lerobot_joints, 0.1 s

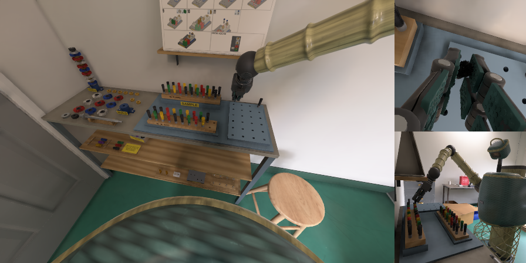R joints 140 21 44 113 -90 -46 84, 766 -27 115, 55 3 -83, 5 -100 0, 13. Torso joints 418. Base. Camera 127 20 486, 66 17 -73, 25 -97 0
{"j1.pos": 139.9, "j2.pos": 20.8, "j3.pos": 43.7, "j4.pos": 113.4, "j5.pos": -90.4, "j6.pos": -45.7, "j7.pos": 84.1, "grip.pos": 11, "t1.pos": 417.8, "forward.pos": 0.0, "left.pos": 0.0, "turn_left.pos": 0.0}

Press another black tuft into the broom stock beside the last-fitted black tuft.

{"j1.pos": 143.6, "j2.pos": 21.6, "j3.pos": 44.9, "j4.pos": 118.0, "j5.pos": -88.6, "j6.pos": -47.4, "j7.pos": 85.9, "grip.pos": 0, "t1.pos": 418.1, "forward.pos": 0.0, "left.pos": 0.0, "turn_left.pos": 0.0}
